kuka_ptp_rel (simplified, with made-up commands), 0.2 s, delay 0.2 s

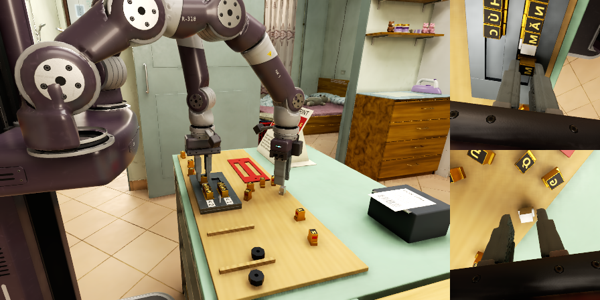R joints -16 51 22 64 0 43 62, 535 -58 62, -1 -1 -100, 72 69 -1, 32. L joints -33 25 36 108 -1 11 124, 321 24 58, -1 1 -100, -100 0 1, 17. Torso joints 688. Base. Camera 204 -662 375, 25 91 -32, 97 -26 0

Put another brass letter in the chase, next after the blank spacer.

R: PTP_REL {A1 -0.19, A2 0.74, A3 0.23, A4 -0.34, A5 -0.16, A6 -0.80, A7 0.56}
L: PTP_REL {A1 -0.31, A2 0.54, A3 -0.02, A4 -0.52, A5 0.00, A6 0.01, A7 0.31}
L: GRIP(0.1)
